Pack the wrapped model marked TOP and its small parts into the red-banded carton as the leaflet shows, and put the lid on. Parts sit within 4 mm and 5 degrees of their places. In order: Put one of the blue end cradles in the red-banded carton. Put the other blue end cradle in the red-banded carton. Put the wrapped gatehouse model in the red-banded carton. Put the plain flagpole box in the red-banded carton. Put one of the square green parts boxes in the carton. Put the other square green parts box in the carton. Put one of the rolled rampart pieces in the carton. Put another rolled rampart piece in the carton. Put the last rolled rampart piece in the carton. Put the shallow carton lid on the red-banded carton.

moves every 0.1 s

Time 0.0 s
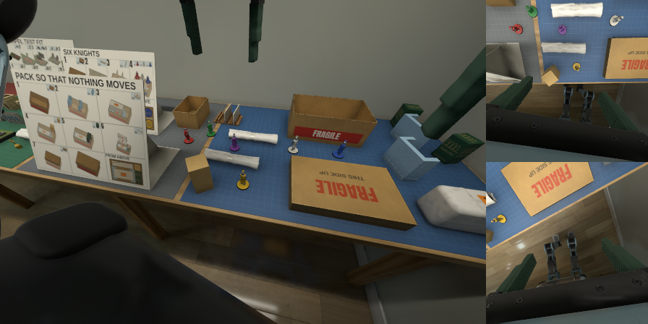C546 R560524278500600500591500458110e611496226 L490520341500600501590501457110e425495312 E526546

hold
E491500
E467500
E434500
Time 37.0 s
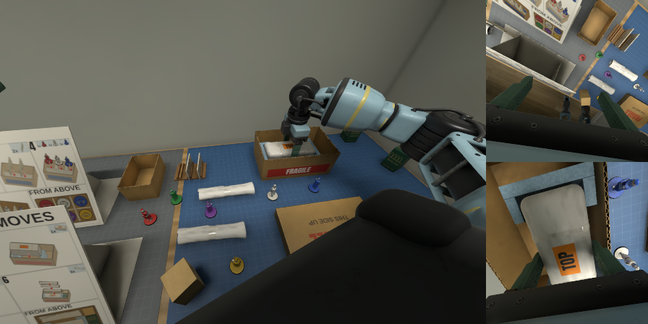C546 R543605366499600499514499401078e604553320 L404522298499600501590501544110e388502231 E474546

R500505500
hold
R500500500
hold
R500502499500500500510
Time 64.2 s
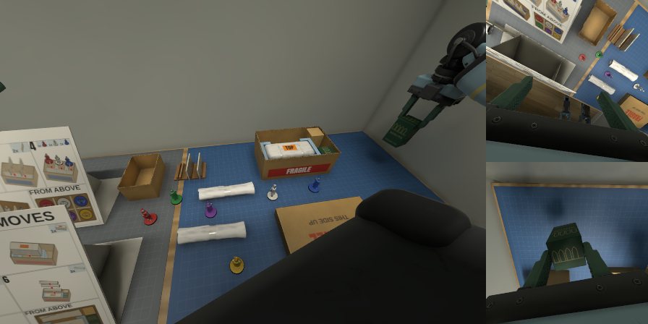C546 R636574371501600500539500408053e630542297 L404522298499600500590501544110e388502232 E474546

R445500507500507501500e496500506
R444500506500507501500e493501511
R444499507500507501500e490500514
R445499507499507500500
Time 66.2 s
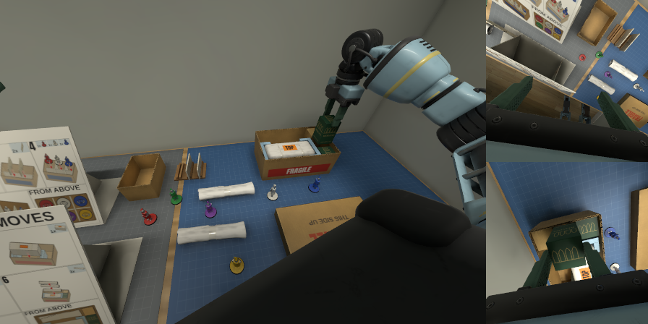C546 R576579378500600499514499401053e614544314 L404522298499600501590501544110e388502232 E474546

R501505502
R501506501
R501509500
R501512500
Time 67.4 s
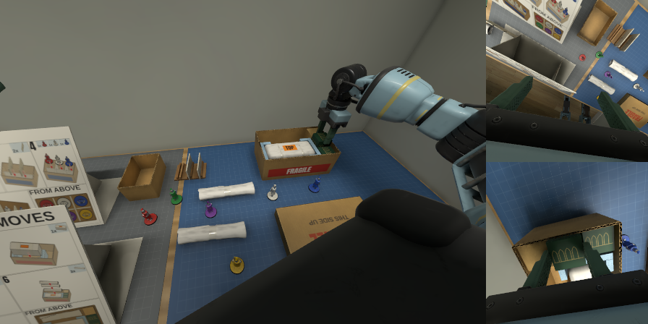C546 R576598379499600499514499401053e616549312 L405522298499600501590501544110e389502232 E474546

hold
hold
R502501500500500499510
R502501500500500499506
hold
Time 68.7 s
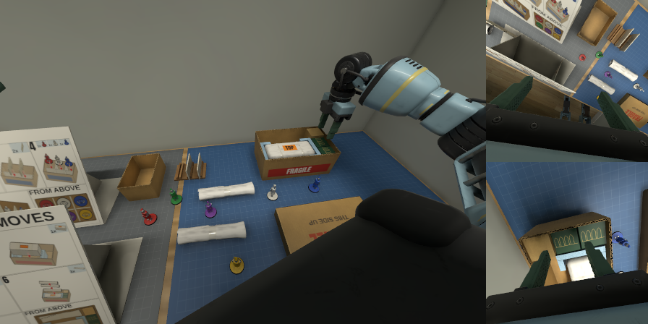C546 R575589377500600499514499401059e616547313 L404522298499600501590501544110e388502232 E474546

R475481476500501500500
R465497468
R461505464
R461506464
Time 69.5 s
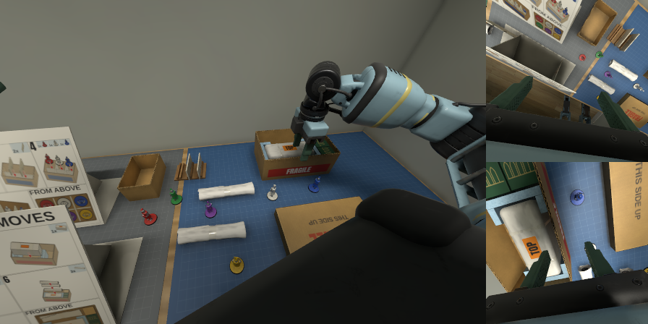C546 R545589348500600500513500401059e613548314 L404522298499600501590501544110e388502232 E474546

R461506463
R461505463
R461505464
R461506464e469503517
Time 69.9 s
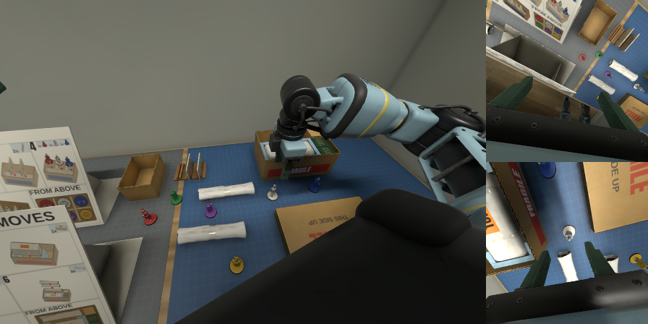C546 R526592330500600500513500401059e603550321 L404522298499600500590501544110e388502232 E474546

R461506463500500500500e465502517
R461505463e461503517
R461506464e457506515
R461506464500501500500
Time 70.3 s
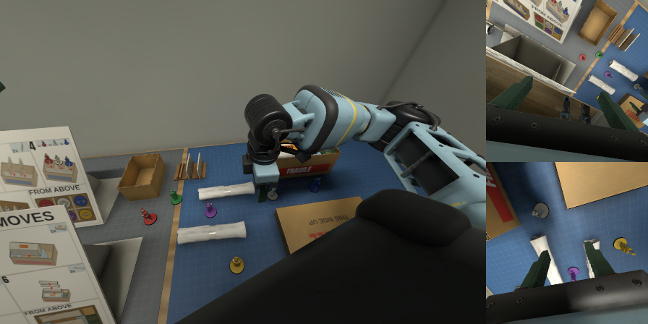C546 R511594315500600500513500401059e586552328 L404522298499600500590501544110e388502232 E474546

R462505465
R465505467
R473504475
R481503483
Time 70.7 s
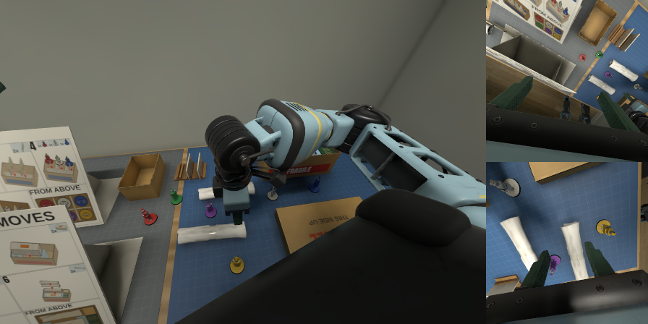C546 R496596301501600500512500401059e566554331 L404522298499600500590501544110e389502232 E474546

R490501491
hold
hold
hold
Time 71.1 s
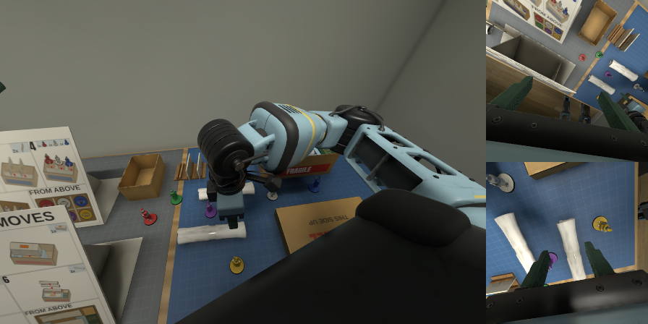C546 R493596298501600500512500401059e562555331 L404522298499600501590501544110e388502232 E474546

hold
R502510499
R505520499500500501500
R507528499
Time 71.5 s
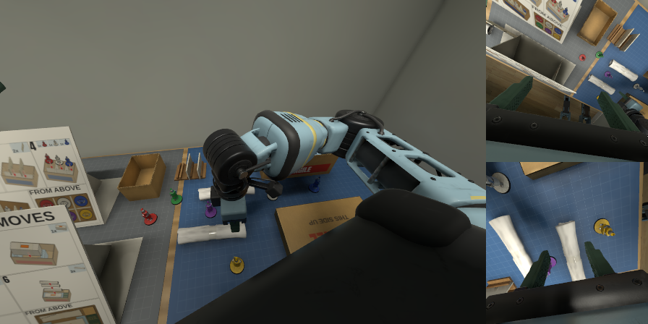C546 R495602298500600500512500401059e564557331 L404522298499600501590501544110e388502232 E474546

R508533499
R507532499e512514497
R505528499500501500500
R502523500
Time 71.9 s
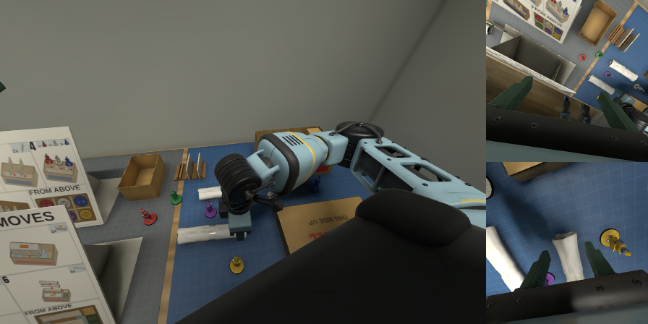C546 R497616298500600500511500401059e568564329 L404522298499600501590501544110e388502232 E474546

R501521500
R501519500
R501517500
R500509500
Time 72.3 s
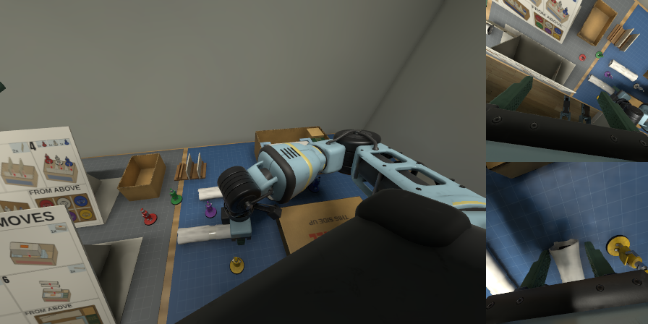C546 R498623298500600500511500401059e569569328 L404522298499600501590501544110e388502232 E474546

hold
R500500500
R500500500500500500460
R500500500500500500460
R500500500500500500460
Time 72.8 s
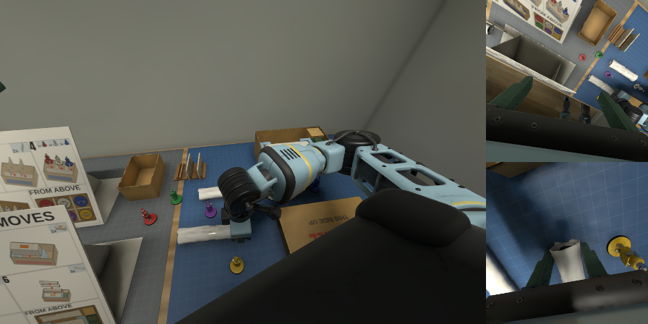C546 R498624298500600500511500401042e569569328 L404522298499600501590501544110e388502232 E474546

R500500500500500500460
R500500500500500500490
R500500500500500500490
R500500500500500500490
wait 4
R500487500
R500473500
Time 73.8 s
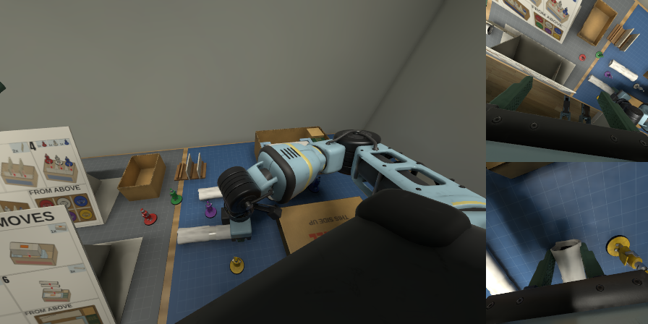C546 R498621298500600500511500401041e569568328 L404522298499600501590501544110e388502232 E474546

R500460500
R500451501
R504448506499499500500e503469506
R510451514499498500500
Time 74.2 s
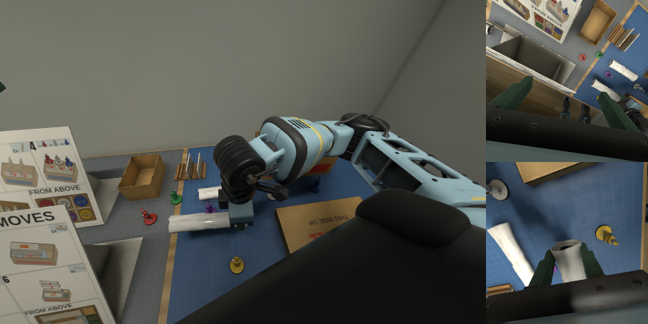C546 R498601299499600500511500401041e569557330 L404522298499600501590501544110e388502232 E474546

R520466527500497500500
R528482538500495500500
R533491545500495500500
R533495546500495500500
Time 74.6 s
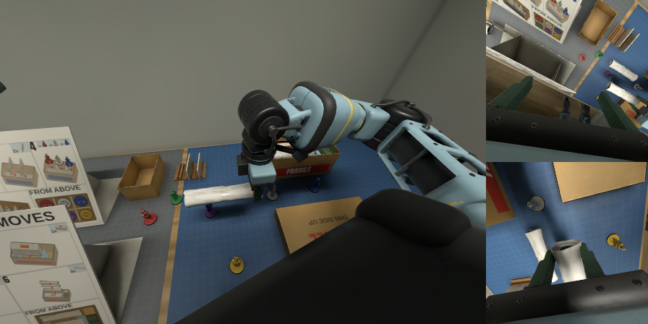C546 R507591312499600499517500401041e585551328 L404522298499600501590501544110e388502232 E474546

R533497545500495500500
R533496545501494500500
R533496545501494499500
R533496545500495499500
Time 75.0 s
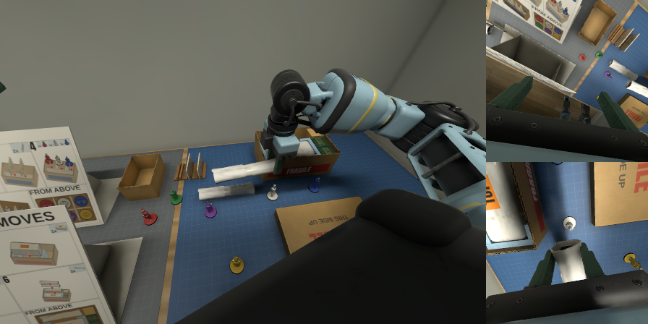C546 R524589335499600500526500404041e599550323 L404522298499600501590501544110e388502232 E474546

R532496545500495500500e518493491
R533496545501494500500
R533496545501494500500
R532496545500495500500
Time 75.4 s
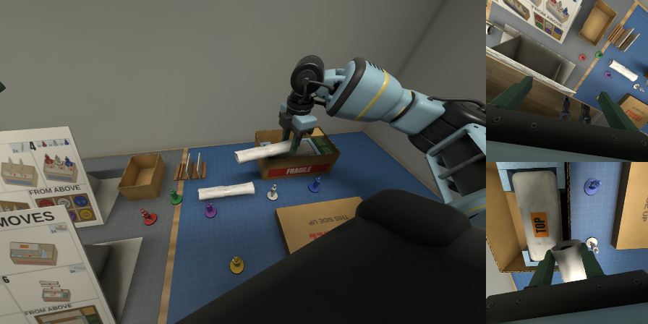C546 R538587355499600499534500406041e606548320 L404522298499600501590501544110e388502232 E474546

R531496544500495500500
R529496541501495500500
R523497532501496500500
R516498522501497500500
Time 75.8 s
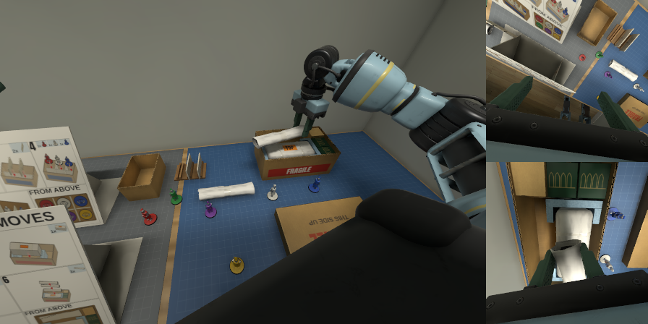C546 R551586373499600499541500409041e605547320 L404522298499600501590501544110e388502231 E474546

R508498511
R502499503
hold
hold
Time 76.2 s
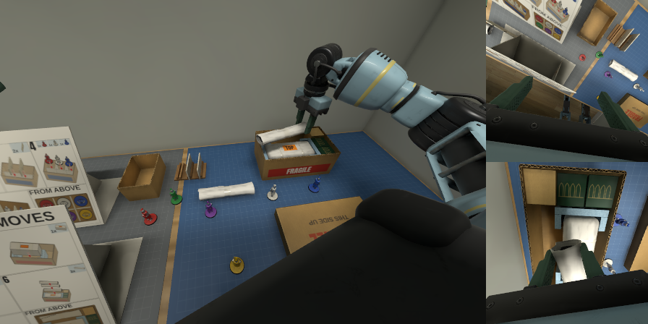C546 R553585376499600500542500409041e605547320 L404522298499600501590501544110e388502232 E474546

B501502498
B503506493
B506512486
B509519479
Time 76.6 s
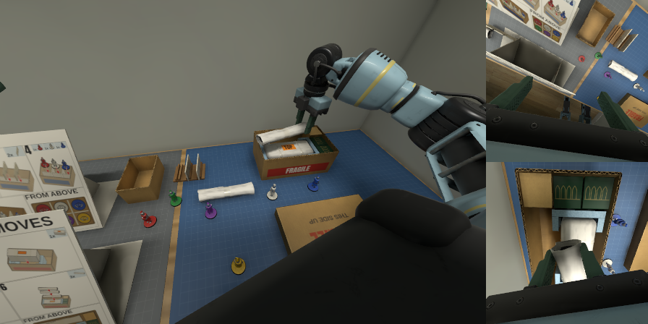C546 R552586376499600500542501409041e604547320 L404522298499600501590501544110e388502232 E474546

B512524473
B515528468
B516531464
B517533462
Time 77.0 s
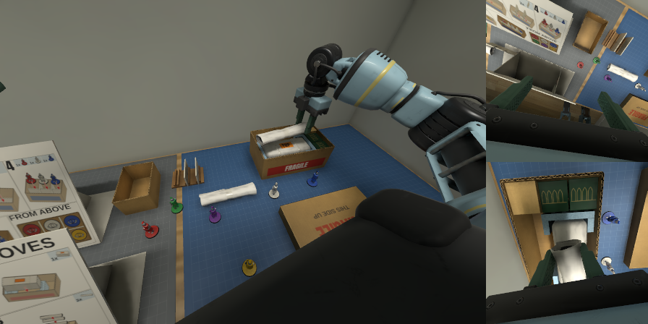C546 R553586376499600500542500409041e605547321 L404522298499600500590501544110e390502230 E474546

B517533462
B517532464
B516530466
B513526470
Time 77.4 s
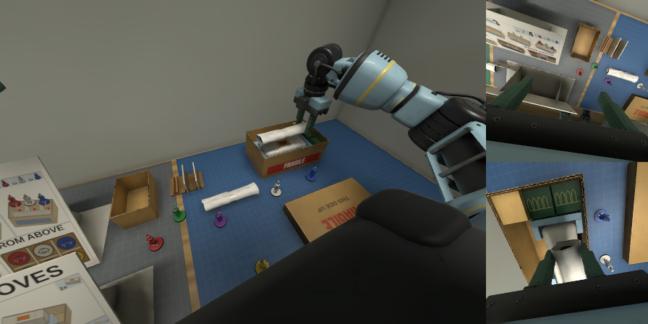C546 R553585376499600500542500409041e606547321 L405522298499600500590501544110e390502230 E474546

B511521475
B508515482
B505509489
R501500500499500500500
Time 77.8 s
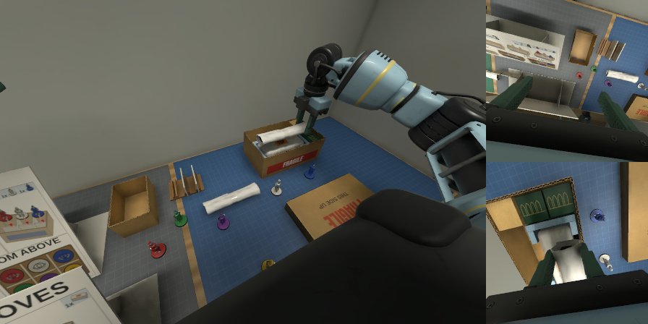C546 R553585376499600500542500409041e605547320 L405522298499600500590501544110e389502231 E474546

R501500500
hold
hold
hold
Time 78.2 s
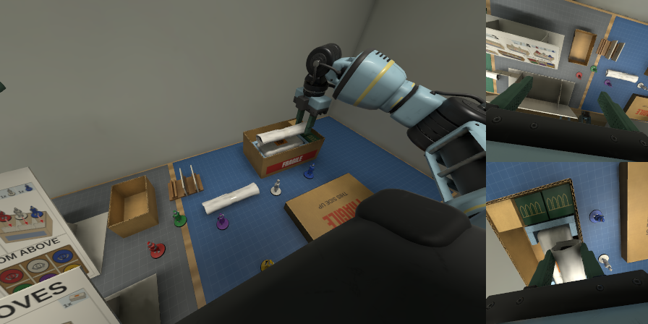C546 R553585376499600499542500409041e604547320 L404522298499600501590501544110e388502232 E474546

hold
hold
R500500502
R499502510
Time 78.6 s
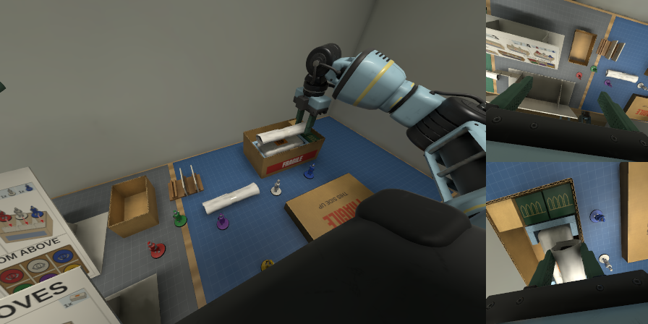C546 R552586377499600499542500409041e604547321 L404522298499600501590501544110e388502232 E474546

R498504519
R497506531
R496508539
R496508540
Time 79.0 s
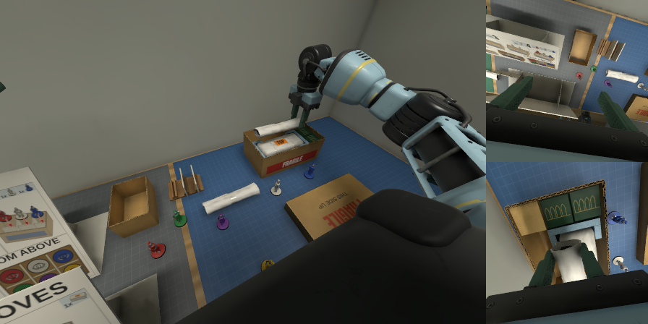C546 R551588389499600499542499409041e594547326 L404522298499600501590501544110e388502232 E474546

R496508538501500499500
R497506531
R498504523
R499502513
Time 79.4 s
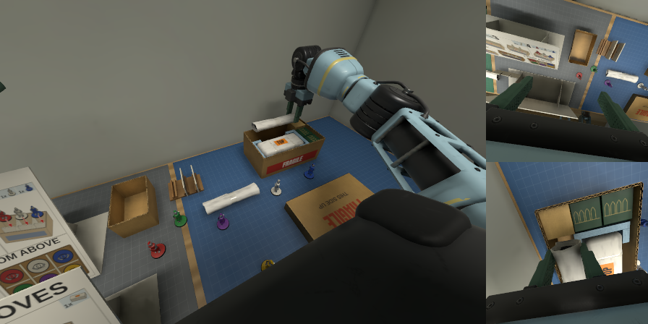C546 R550591403500600499542499409041e576545331 L404522298499600501590501544110e388502232 E474546

hold
hold
R494494498
R488487497501499498500
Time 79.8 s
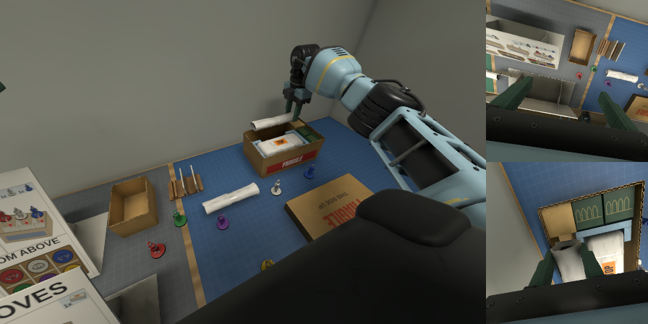C546 R548589403500600500542500409041e574544331 L404522298499600501590501544110e388502232 E474546

R487483496505499490500
R491482496509500481500
R492479496511500474500
R491478496512500472500
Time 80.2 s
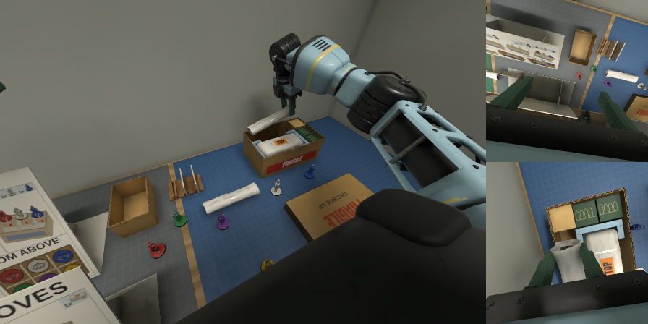C546 R543581401531594514543500410041e572540331 L404522298499600501590501544110e388502232 E474546

R491484498511500476500
R491493499508500482500
R493505499505500489500
R495516499503500494500
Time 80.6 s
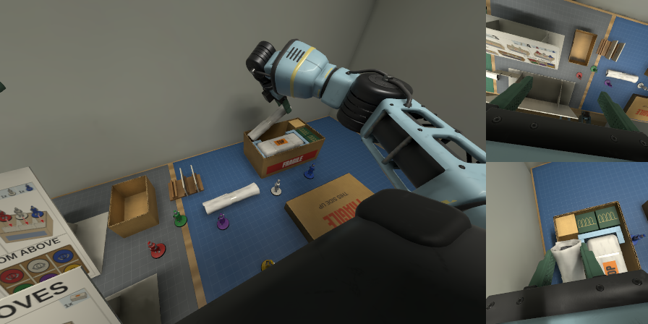C546 R540579401551582524543500410041e566539332 L404522298499600501590501544110e388502232 E474546

R496525499502500495500
R496529499502500496500
R497527498501500497500
R498522498
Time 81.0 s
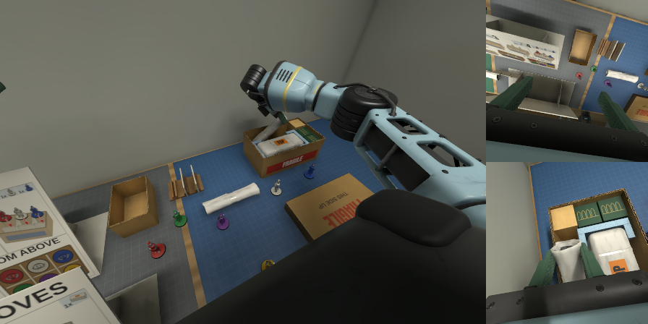C546 R539592400557578526543500410041e564545332 L404522298499600501590501544110e388502232 E474546

R499517499
R500513500501500500500
R500508500
hold
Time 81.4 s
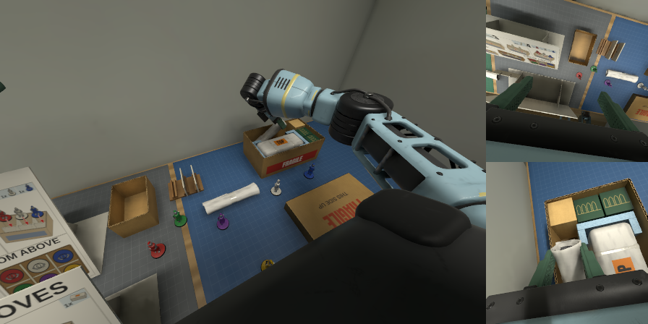C546 R539596400556578527543501409041e563548332 L404522298499600501590501544110e388502232 E474546

hold
hold
R500501500500500499513
hold
hold
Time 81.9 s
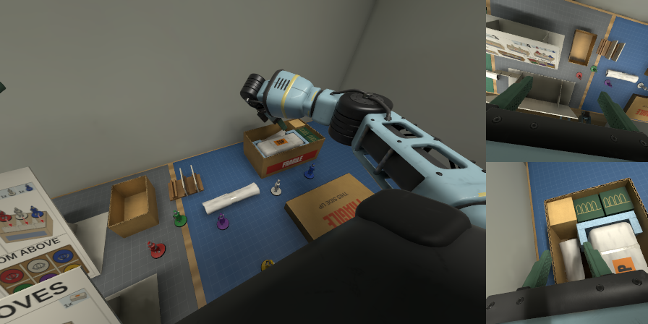C546 R539596400557578527543500410054e563548332 L404522298499600501590501544110e388502232 E474546

R500500500
R500493500
R500482500
R500475500
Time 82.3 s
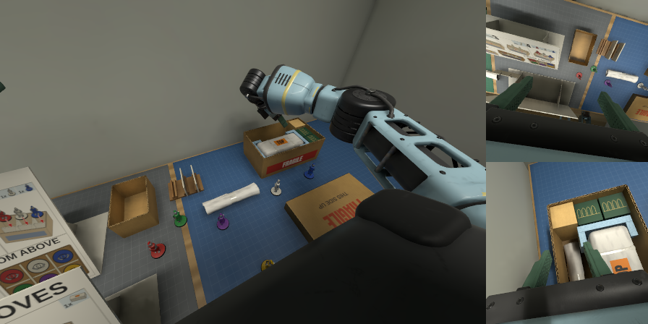C546 R539593400557577527543500410054e563546332 L404522298499600501590501544110e388502232 E474546

R500475499
R500481500
R500492500
hold
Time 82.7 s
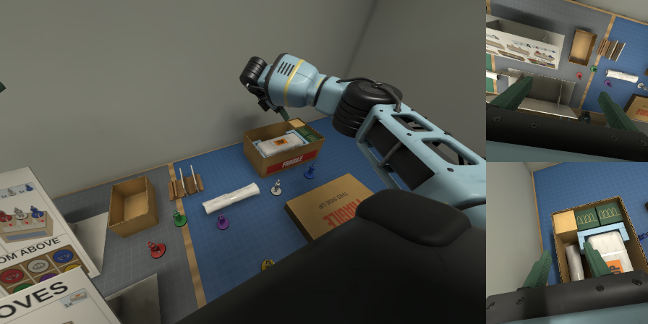C546 R539585400557577527543500409054e564542332 L404522298499600501590501544110e388502232 E474546

hold
hold
R497504499498500507500
R493508497495499515500
R491512495493499521500
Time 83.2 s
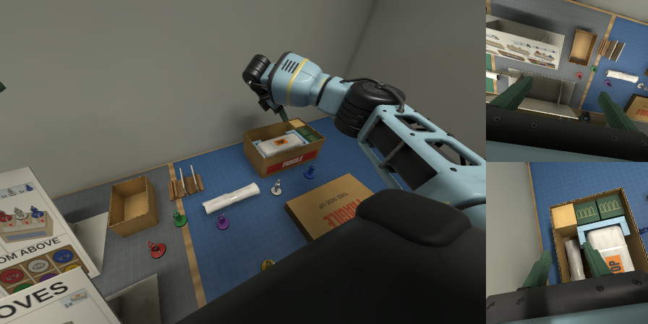C546 R537587399548584524543502410054e566543332 L404522298499600501590501544110e388502232 E474546

R488515494492499526500
R487516494492499528500
R487514494492498528500
R490510495494499522500
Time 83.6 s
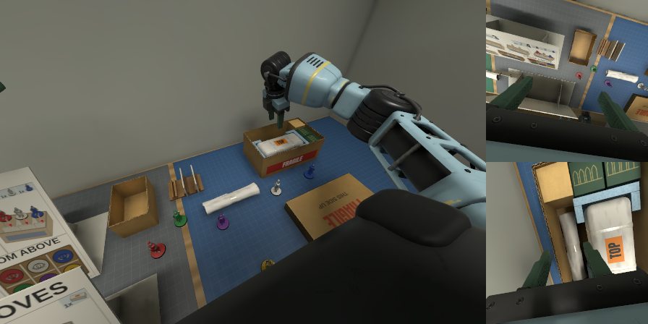C546 R531593396510599513543508410054e576547331 L404522298499600501590501544110e388502232 E474546

R493507496496499515460
R495504498498499508460
R499501500499500503460
R500500500500500501469
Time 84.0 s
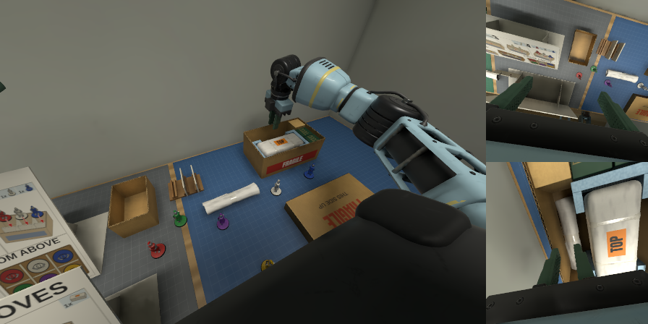C546 R529595395496599509542510410017e579549330 L404522298499600501590501544110e388502232 E474546

R500500500500500500500
R500500500
R500501500
R500510500
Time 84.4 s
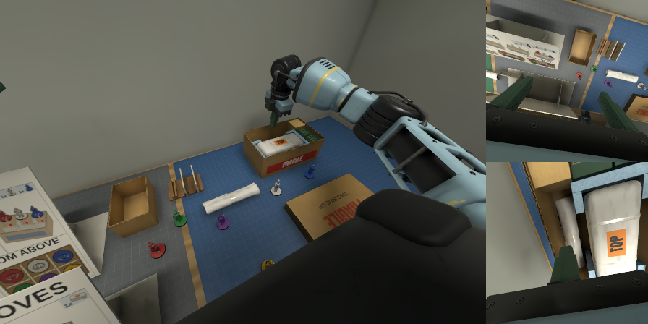C546 R529595395496599509542510410000e580549330 L404522298499600501590501544110e388502232 E474546

R500520500
R500528500
R500531500
R501531500
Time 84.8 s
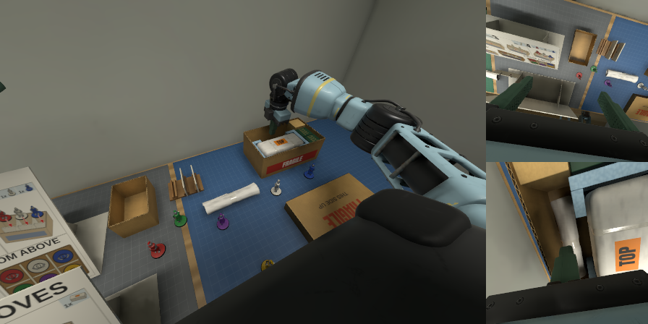C546 R529606395496600509542510410000e580554329 L404522298499600501590501544110e388502232 E474546

R501527500
R500519500
R500513500
R500510500
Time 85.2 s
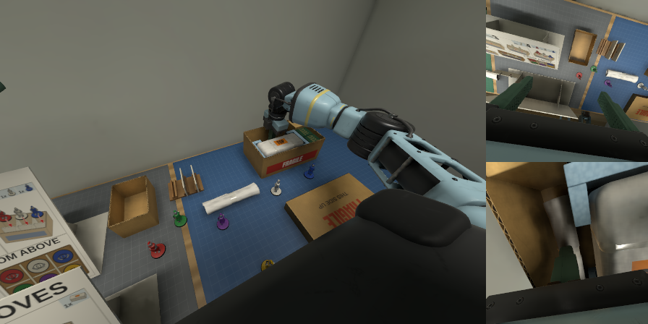C546 R529615395496599509542510410000e579558329 L404522298499600501590501544110e388502232 E474546

R500509500
R500505500
hold
hold
R501503501
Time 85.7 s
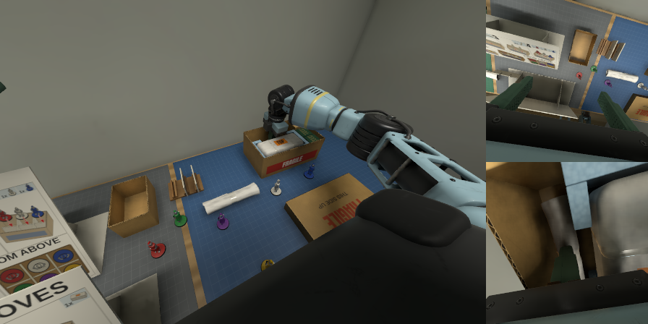C546 R529617395495599509542510410000e579559329 L404522298499600501590501544110e388502232 E474546

R502503502
R503503503
R504502503
hold
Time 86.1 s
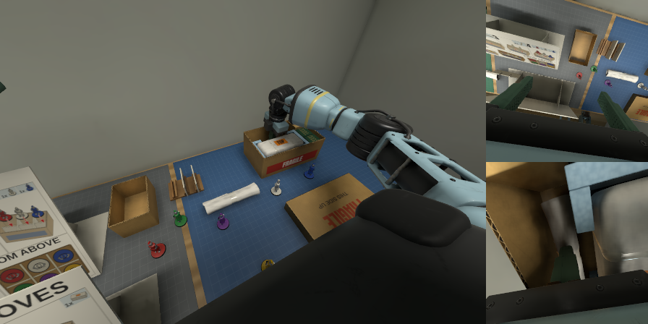C546 R530617396495599509542510410000e579559329 L404522298499600501590501544110e388502232 E474546

R502501501
R501492501
R501481501
R500472500
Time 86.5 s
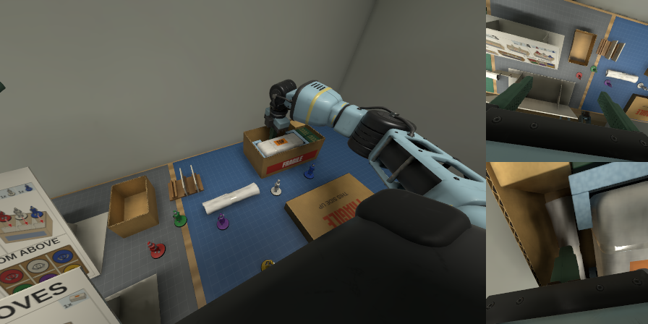C546 R530613396495599509542510410000e579557329 L404522298499600501590501544110e388502231 E474546

R500468500500500500510
R501467500500500500506
R503468501500500500525
R509469504
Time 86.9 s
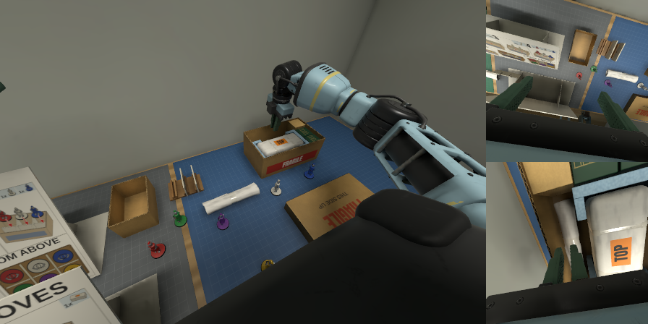C546 R532597397495599509542510410020e580551329 L404522298499600501590501544110e388502232 E474546

R516472507499500500527
R517478508
R514485507
R508493504
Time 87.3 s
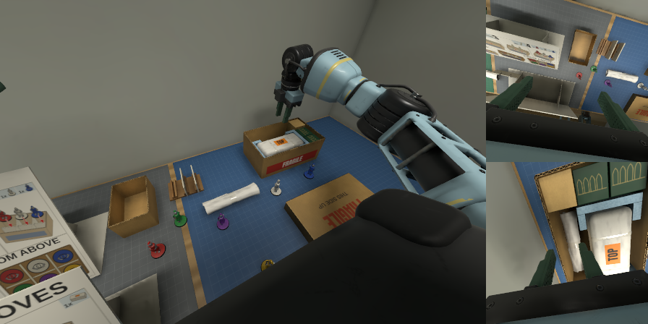C546 R538588400495600509542510410040e580546330 L404522298499600501590501544110e388502232 E474546

hold
hold
hold
R495502490
R489503479500500499504
